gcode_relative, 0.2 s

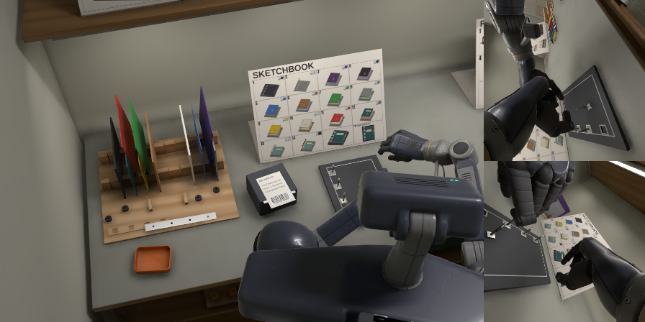R 668 8 97, 38 41 -83, 3 89 46, 9, tips 15 30 124, 15 64 126, 6 44 74, -10 40 66, -21 39 60. L 522 34 96, 40 41 -82, -70 71 1, 14, tips 17 -26 106, 17 -68 107, 6 -43 74, -10 -40 66, -22 -39 59. Base. Camera -486 124 1422, 61 18 -77, 23 -97 -4

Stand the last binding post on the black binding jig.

T2 G91 G1 X-0.3 Y0.1 Z-0.1 A0.0 B0.0 C0.0 S16.9
T2 M100 (thumb) 0.1 3.5 5.0
T2 M100 (index) -0.8 -4.6 6.6
